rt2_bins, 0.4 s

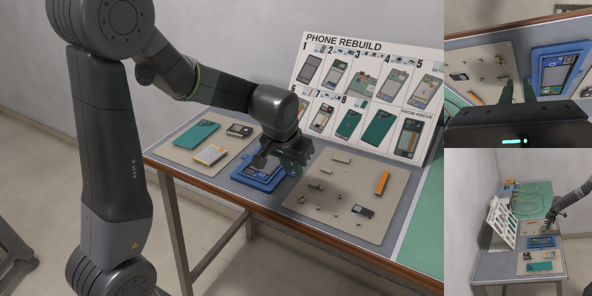R 512 -127 61, 38 -4 -92, 7 100 -2, 21. Base. Camera -126 -405 602, 65 50 -57, 58 -82 -6

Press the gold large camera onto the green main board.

0 102 107 123 124 125 119 207 128 128 128
